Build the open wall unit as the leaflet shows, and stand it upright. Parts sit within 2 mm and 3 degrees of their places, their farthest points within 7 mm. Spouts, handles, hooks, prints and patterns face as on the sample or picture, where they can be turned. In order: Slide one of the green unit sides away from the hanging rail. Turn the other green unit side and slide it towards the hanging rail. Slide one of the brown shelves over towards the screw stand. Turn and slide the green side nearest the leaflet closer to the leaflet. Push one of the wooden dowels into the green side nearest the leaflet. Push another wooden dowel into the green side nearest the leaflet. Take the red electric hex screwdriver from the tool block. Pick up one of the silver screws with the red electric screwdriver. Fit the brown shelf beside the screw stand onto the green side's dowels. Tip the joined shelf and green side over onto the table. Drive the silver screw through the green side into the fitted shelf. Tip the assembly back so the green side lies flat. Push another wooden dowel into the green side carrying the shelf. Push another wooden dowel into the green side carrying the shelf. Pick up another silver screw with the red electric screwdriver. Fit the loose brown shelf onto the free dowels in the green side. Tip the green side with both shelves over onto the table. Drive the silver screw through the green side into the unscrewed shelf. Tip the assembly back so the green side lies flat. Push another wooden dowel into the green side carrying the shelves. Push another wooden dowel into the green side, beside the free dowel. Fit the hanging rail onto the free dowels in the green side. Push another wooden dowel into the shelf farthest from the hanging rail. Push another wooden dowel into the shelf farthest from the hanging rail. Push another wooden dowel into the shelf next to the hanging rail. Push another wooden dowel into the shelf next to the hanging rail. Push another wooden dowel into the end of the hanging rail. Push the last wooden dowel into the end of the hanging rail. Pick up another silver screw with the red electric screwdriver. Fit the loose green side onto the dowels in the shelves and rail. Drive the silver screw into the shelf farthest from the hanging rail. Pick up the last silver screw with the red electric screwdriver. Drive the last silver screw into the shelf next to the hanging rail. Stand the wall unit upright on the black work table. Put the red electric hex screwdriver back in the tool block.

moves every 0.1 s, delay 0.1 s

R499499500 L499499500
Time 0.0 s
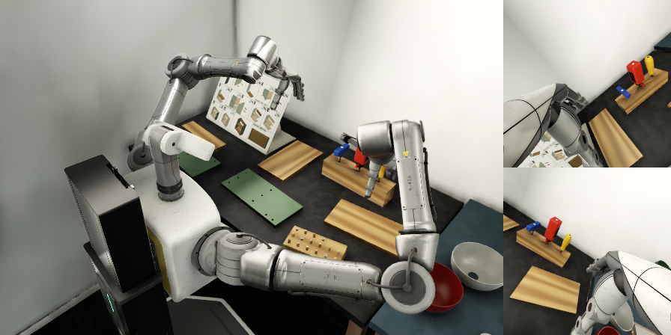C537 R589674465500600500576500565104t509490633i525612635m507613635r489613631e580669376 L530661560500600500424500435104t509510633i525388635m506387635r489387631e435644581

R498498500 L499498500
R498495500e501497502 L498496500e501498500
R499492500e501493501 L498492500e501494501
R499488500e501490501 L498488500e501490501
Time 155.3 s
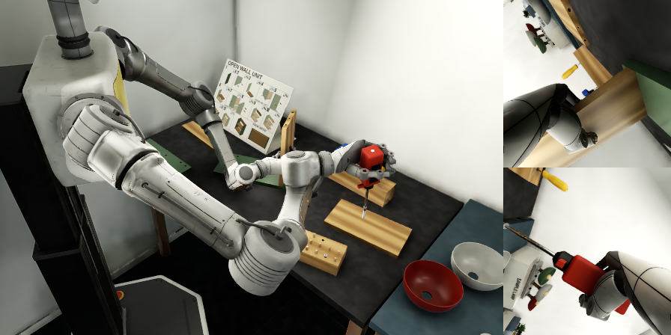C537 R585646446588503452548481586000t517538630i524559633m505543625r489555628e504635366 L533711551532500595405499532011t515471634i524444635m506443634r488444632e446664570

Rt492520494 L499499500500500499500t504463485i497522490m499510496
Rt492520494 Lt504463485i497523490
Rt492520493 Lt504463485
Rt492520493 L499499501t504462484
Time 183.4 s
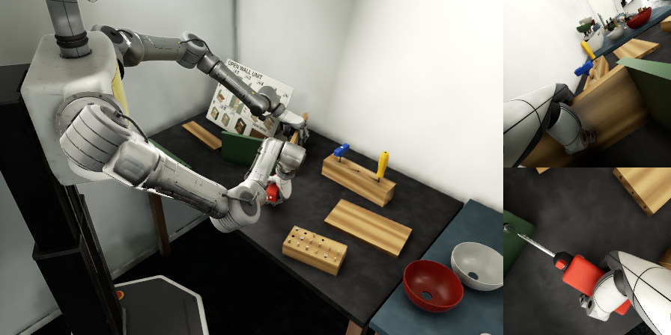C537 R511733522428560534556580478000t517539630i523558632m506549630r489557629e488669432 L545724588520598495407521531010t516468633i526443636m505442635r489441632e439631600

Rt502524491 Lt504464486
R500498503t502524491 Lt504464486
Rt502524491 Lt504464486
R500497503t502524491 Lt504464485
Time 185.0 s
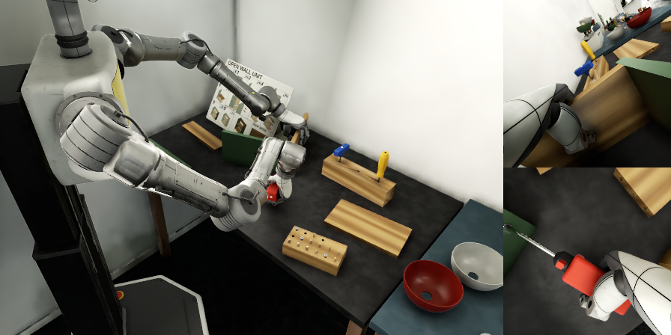C537 R511733522428560534556580478000t517539630i523558632m506549630r489557629e488669433 L545724587520598495407520531010t516468633i526443636m505442635r489441632e439631600

Rt502525490 Lt504464486
R500498503t502525491 Lt504465485
R500498504t502524491 Lt504464485
Rt502525490 Lt504465486
Rt502525490r500499500 Lt504465486
Rt502525490 Lt504465486
Rt502525491 Lt504465486
Rt502525491 Lt504465486
Rt502525490 Lt504465486
R500498504t502525490 Lt504465486
Rt502525490 Lt504465486
Rt502525491 Lt504465486
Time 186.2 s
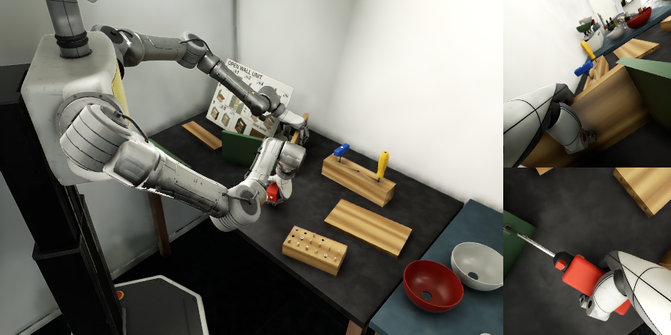C537 R511733522428561534557580478000t517538630i523558632m506549630r489557630e488669433 L545724587520598495407520531010t516468633i526443636m505442635r489441632e439631600

Rt502525491 Lt504465486
Rt502525490 Lt504465486
Rt502525490 Lt504465486
Rt502525490 Lt504465486
Rt502525491 Lt504465486
R499497503500497503500t502525491 L495511491500500503500t504465486
R499498502499497501500t502525490 L496508491501500508500t504465486
R499499500498498500500t502525490 L497505490503500512500t504464486
R499498497499498499500t502525490 L498503490504500513500t504464486e518496490
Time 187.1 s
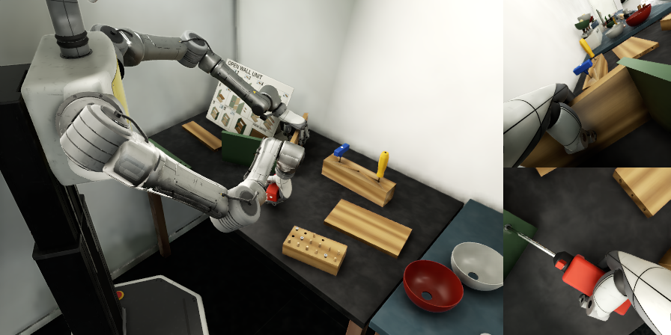C537 R511733522430563533559578478000t517538630i523558632m506549630r489557630e488670432 L545724587513599497406513532010t515469633i526443636m505442635r489442632e443627599

R498498494499498500500t502524491 L497501491503501511500t504464485
R496498491499498501500t502524491 L497501492502501506500t504462484i494522489m500509495
R495498489t502524491 L497501495501500502500t505462484r500504498
R494499485t502524491 Lt505462484i494521490m501508496
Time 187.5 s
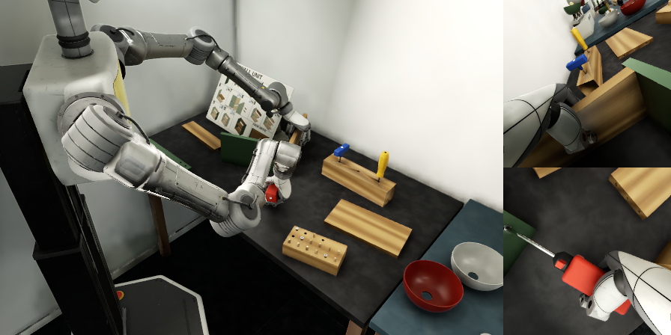C537 R511733520432566532562575477000t517539630i523558632m506549630r489557630e488671429 L545724586501600500405500533010t515470634i526445636m505444634r489444631e447626597

R493500481t502524491 Lt505462484
R494499483t501523491 Lt505461484m500508496
R496498489t501523491 Lt505461484
R498499494t501522492r500498499 Lt505461484
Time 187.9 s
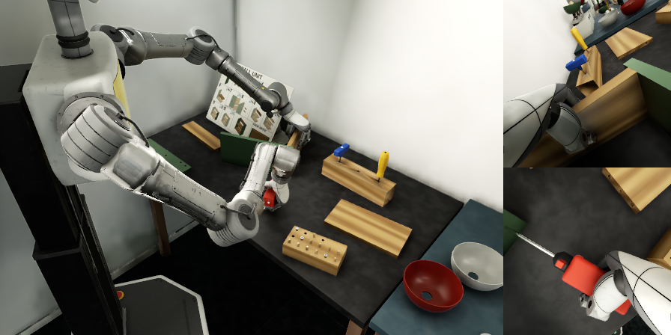C537 R508733514430565531561576477000t517540629i523558632m506549631r489557630e487673423 L545724586500600500405500532010t515470634i526445636m507444634r489443631e447626597

R499499498t501522492m499499499 Lt505461484
Rt501522492 Lt505461484r500504499
Rt501522492r500499500 Lt505461484
Rt501522492 Lt505461484
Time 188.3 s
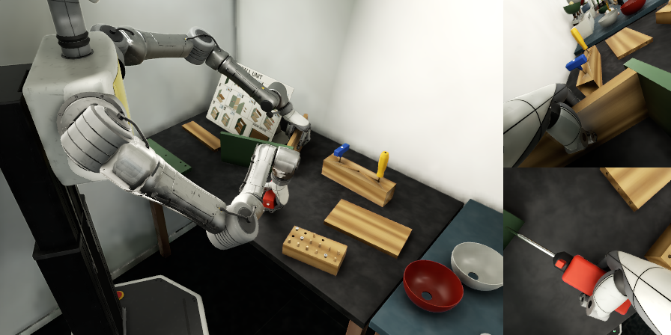C537 R508733513430564531560577477000t517540629i523558632m505549630r489557629e487673422 L545724586500600500405500532010t515470634i526445636m506444634r489443631e447626597

Rt501521492 Lt505461484
R499498499t501521492 Lt505461483r500505498
Rt501521493 Lt506461483
Rt501521493 Lt506461483i494520490
Rt501521493 Lt506461484
Rt501522492 Lt506461484
Rt501522492 Lt506461483
Rt501522492 Lt506461483
Rt500522492 Lt506461483
Rt500521493 Lt506461483
Rt500521493r500498499 Lt506461483
Rt500521493 Lt506461484
Rt500522492 Lt506461483
R501494498500501499500t500522492r500499500 L497500498501501501500t506461483
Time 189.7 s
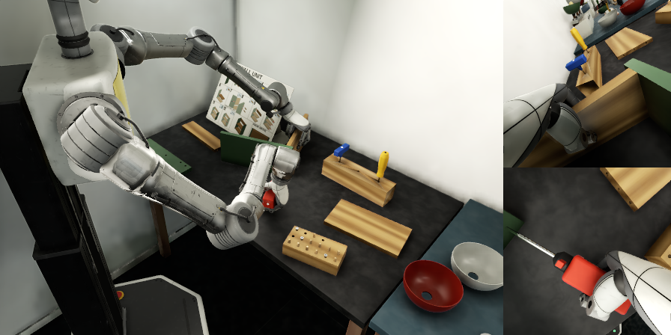C537 R508733513430564531560577478000t517539630i523558632m505549630r489557629e487673422 L545724586500600500405500533010t515470634i525445636m506444634r489443632e447626597

R503488496500503498500t500522492 L498499498502503502500t506461483
R510485490500504497500t500521493i498487495 L498495498506503501500t506461483
R519485484500505496500t500521493 L498488497511502498500t506461483
R527485480500506495500t500521493 L497482494514501495500t506461483
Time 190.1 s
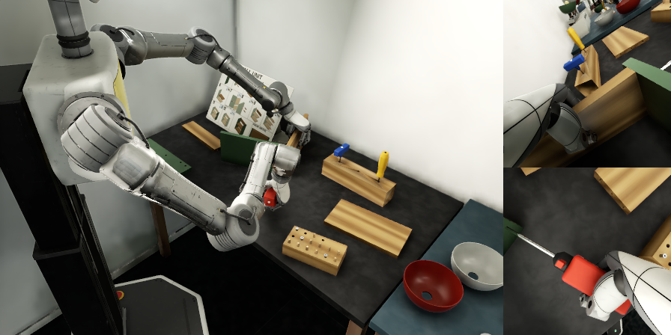C537 R510730511433566534561575475000t517540629i523558632m505549630r489557630e487673419 L544724586499600504407498536010t515470634i525445636m506444634r489443632e447625597

R531486477500507495500t500521493 L495481491516500494500t506460483
R533488476500507495500t500522492 L495482491517500493500t506460483
R534489476500507495500t500522492e512489486 L497482492518500492500t506460483
R531490478500506495500t500521493 L497484491518500492500t507460483
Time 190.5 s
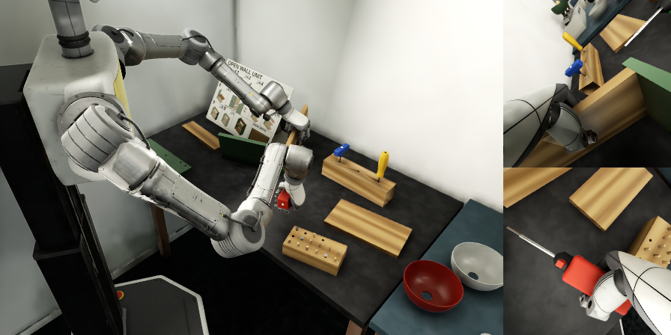C537 R524724502441570540563571469000t517540630i522558632m505549630r489557630e491671412 L544717584507596526406497535010t515470634i525445636m506444634r489443632e440628601

R527491480500505496500t499521493i500486495 L497486489518500493500t507460483
R521493484500504497500t499521493 L496488489518500493500t507461483
R515494488500503497500t499521493 L495489488518500493500t507461483
R509495492t499522492 L493491486518500494500t507461483
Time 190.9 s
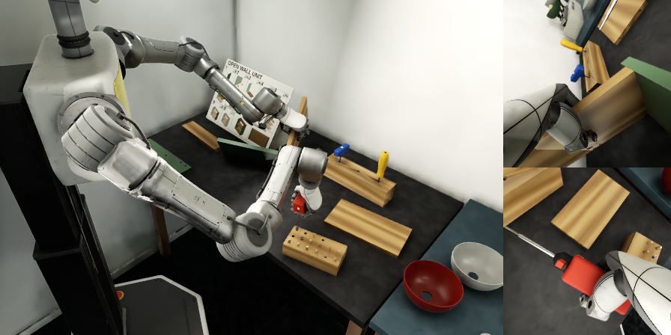C537 R537721495448573545564568464000t517539630i524558632m505549630r489557630e494668407 L543710581517584551406499534010t515470634i525445636m506444634r489443632e436635600

Rt499522492 L493493482518500494500t507461483e509513488
Rt499521492 L491496478518500494500t507461483m499508496e511515485
R499499499t499521493 L491498476518500494500t507461483e511518483
Rt499521493 L490500475518500494500e512520480
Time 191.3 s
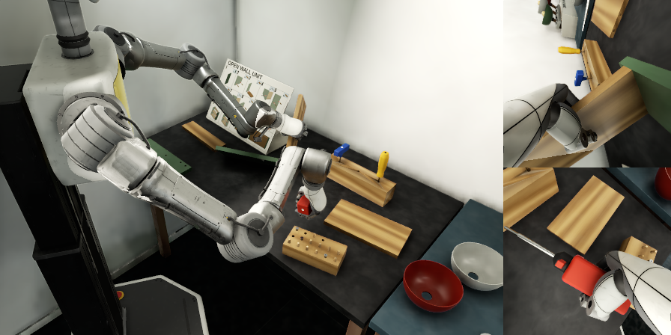C537 R539721493450574545564567463000t517540629i524558632m505549630r489557630e495667406 L541707575525566571406500533010t515470634i525445636m506444635r489444632e438641597

Rt499521493 L491502475518499494500e513521477
Rt499521493 L491505475518499494500e513521475
Rt499521493i498486494 L491507476518500494500e513521474
Rt499521493 L491508477518500494500e512521473
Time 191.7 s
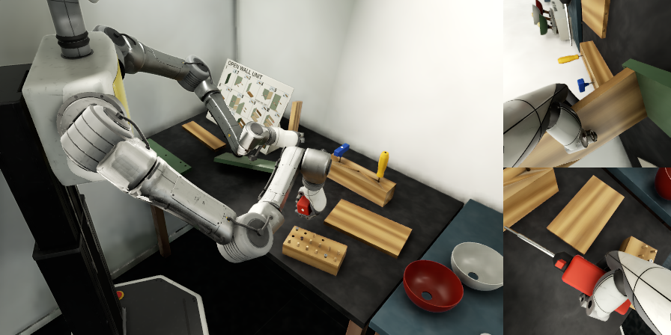C537 R539721493450574545564567463000t517539630i524558632m505549630r489557630e495667406 L537706565529542586405501532010t515470634i525444636m505444635r489444631e442650588

Rt499521492 L491506476518500494500e511520471
Rt499521493r500498499 L491507478516500495500e509518472
Rt499521493 L492506482513500496500e507515476
Rt499521493 L494505487510500497500e505511481
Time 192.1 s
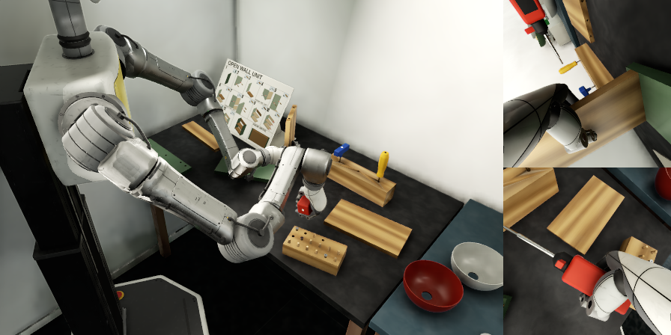C537 R540721493450574545564567463000t517540629i525557631m505549630r489557630e495667406 L534709556532515594405500532010t515469634i525443636m505443635r489443632e447658576

Rt499521493 L496504491507500498500e504508485
Rt499521493 L497502494505500498500e503506489
Rt499521493 L497502495504500499500e503505491
Rt499521493 L497502496
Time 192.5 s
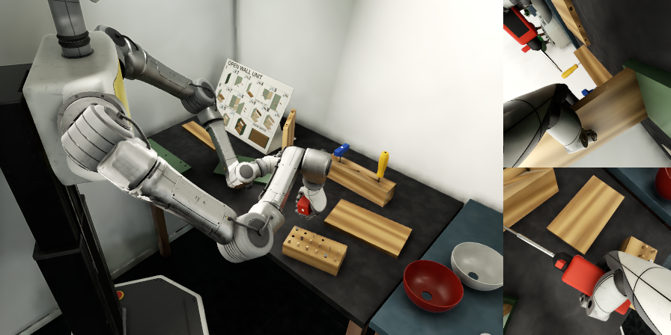C537 R539721493450574545564567463000t517539630i525557631m505549630r489557629e495667406 L533711552532502595405500532010t515469634i525444636m505443635r489443632e448662570

Rt499521493
Rt499521493
Rt499521493
Rt499521493 L499498500500500500500
Rt499521493
